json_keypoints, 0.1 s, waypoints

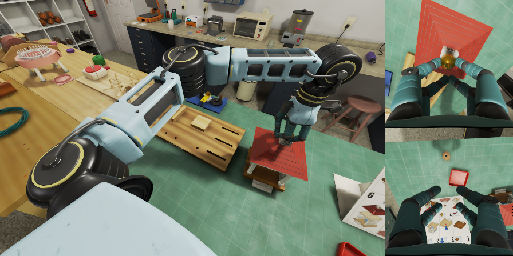R 379 -369 320, 0 0 -100, -17 99 0, 26, tips 19 -22 131, 19 21 131, -19 22 131, -19 -21 131. L 526 49 232, 0 0 -100, -78 -62 0, 18, tips 19 16 130, 19 -19 131, -19 -5 128, -19 5 128. Base. Camera 111 53 590, 49 46 -74, 68 -73 0
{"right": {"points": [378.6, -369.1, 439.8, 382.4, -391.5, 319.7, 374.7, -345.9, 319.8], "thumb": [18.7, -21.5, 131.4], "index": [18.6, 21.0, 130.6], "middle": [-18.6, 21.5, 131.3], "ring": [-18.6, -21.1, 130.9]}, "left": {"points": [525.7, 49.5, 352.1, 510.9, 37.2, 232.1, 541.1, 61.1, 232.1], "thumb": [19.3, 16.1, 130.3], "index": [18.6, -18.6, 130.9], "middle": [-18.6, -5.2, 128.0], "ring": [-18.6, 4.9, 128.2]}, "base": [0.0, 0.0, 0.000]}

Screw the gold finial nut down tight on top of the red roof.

{"right": {"points": [379.6, -368.3, 439.6, 382.9, -391.5, 319.7, 375.2, -346.1, 319.5], "index": [18.6, 20.7, 130.5], "middle": [-18.6, 21.4, 131.4], "ring": [-18.6, -21.8, 131.0]}, "left": {"points": [527.1, 49.8, 349.5, 517.4, 42.7, 229.5, 537.2, 56.3, 229.5], "thumb": [18.9, -4.3, 121.5], "index": [18.6, 13.4, 114.8], "middle": [-18.6, 16.6, 114.6], "ring": [-18.6, -17.1, 114.7]}, "base": [0.2, -0.3, 0.000]}
